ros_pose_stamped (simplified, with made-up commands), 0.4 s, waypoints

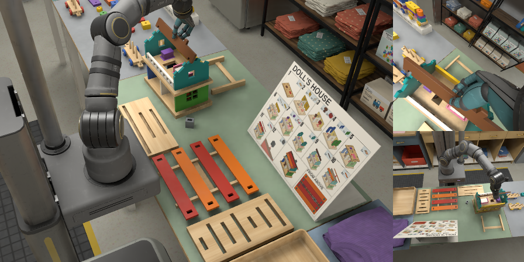R 448 380 256, -46 22 -86, 89 8 -46, 5, tips 13 31 105, 20 48 106, 6 48 106. Base. Camera -86 -856 1103, 32 64 -70, 90 -44 0
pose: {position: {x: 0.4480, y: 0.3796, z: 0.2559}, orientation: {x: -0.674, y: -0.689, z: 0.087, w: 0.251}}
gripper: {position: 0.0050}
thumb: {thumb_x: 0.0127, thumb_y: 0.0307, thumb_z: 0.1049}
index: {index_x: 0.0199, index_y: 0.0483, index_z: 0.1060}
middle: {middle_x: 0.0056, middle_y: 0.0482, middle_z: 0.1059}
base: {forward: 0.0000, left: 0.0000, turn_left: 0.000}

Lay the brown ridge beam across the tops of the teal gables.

pose: {position: {x: 0.4485, y: 0.3793, z: 0.2518}, orientation: {x: -0.674, y: -0.691, z: 0.087, w: 0.245}}
gripper: {position: 0.0000}
thumb: {thumb_x: 0.0135, thumb_y: 0.0389, thumb_z: 0.1031}
index: {index_x: 0.0191, index_y: 0.0442, index_z: 0.1047}
middle: {middle_x: 0.0052, middle_y: 0.0439, middle_z: 0.1042}
base: {forward: 0.0000, left: -0.0001, turn_left: 0.000}
